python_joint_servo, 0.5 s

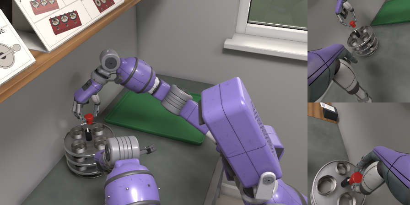R joints 134 53 -58 60 86 -92 -16, 614 -379 234, 0 1 -100, 91 42 0, 26, tips 15 26 124, 24 66 125, 6 67 125, -10 43 56. L joints 140 18 -71 89 95 -77 16, 506 -84 226, 0 0 -100, -51 86 0, 65, tips 15 8 124, 15 -100 126, 6 -44 74, -10 -40 66. Torso joints 305. Base. Camera 411 592 952, -3 -82 -57, -100 4 0
right.servo_j([2.339, 0.919, -1.015, 1.052, 1.505, -1.605, -0.283])
right.gripper.move(0.026)
right.move_thumb(0.015, 0.026, 0.124)
right.move_index(0.024, 0.066, 0.125)
right.move_middle(0.006, 0.067, 0.125)
right.move_ring(-0.010, 0.043, 0.056)
left.servo_j([2.436, 0.315, -1.243, 1.557, 1.657, -1.348, 0.281])
left.gripper.move(0.065)
left.move_thumb(0.015, 0.008, 0.124)
left.move_index(0.015, -0.100, 0.126)
left.move_middle(0.006, -0.044, 0.074)
left.move_ring(-0.010, -0.040, 0.066)
torso.move(0.305)
base.move(0.000, 0.000, 0.000)

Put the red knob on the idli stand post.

right.servo_j([2.353, 0.882, -1.017, 1.018, 1.492, -1.601, -0.294])
right.gripper.move(0.011)
right.move_thumb(0.016, 0.040, 0.121)
right.move_index(0.023, 0.060, 0.123)
right.move_middle(0.006, 0.062, 0.123)
right.move_ring(-0.010, 0.043, 0.055)
left.move_thumb(0.015, 0.009, 0.124)
left.move_index(0.015, -0.102, 0.126)
